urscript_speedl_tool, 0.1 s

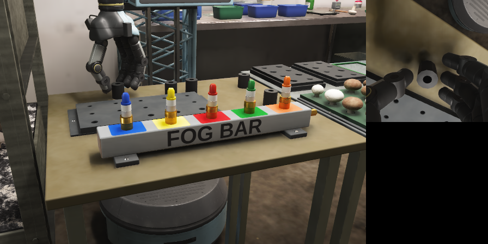R -169 249 857, 1 100 0, 68 0 73, 41, tips 0 -33 176, 30 31 178, 0 31 178, -30 31 178. Camera 293, 0 39 92, 100 0 0

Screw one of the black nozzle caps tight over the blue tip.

speedl(in_tool([-0.002, -0.002, 0.004, 0.00, 0.00, 0.00]), a=5)
rq_move(204)
set_thumb([0.000, 0.012, 0.000])
set_index([0.000, -0.010, 0.000])
set_middle([0.000, -0.010, 0.000])
set_ring([0.000, -0.010, 0.000])
